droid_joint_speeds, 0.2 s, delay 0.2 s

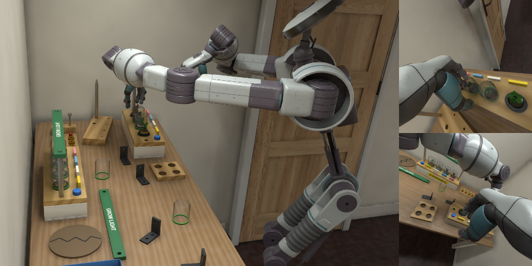R joints 96 44 -53 138 64 -102 64, 541 -75 1175, 0 0 -100, 96 28 0, 39, tips 21 28 153, 33 88 155, 9 88 154. L joints 112 6 -91 51 125 -75 -72, 814 -160 1049, 0 -1 -100, 36 93 -1, 63, tips 21 -16 153, 34 -100 155, 9 -100 155. Torso joints 482. Base. Camera 326 1684 1732, 8 -92 -39, -99 -13 9

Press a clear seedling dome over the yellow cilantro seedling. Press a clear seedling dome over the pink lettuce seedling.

[-0.02, 0.03, 0.01, 0.01, 0.00, 0.02, -0.01, 0.67, 0.000, 0.000, 0.000, 0.000, 0.000, 0.000, 0.000, 0.000, 0.000, 0.13, 0.64, -0.17, 0.94, -0.10, 0.48, 0.68, 0.43, 0.000, 0.000, 0.000, 0.000, 0.000, 0.000, 0.000, 0.000, 0.000, 0.003, 0.000, 0.000, 0.00]
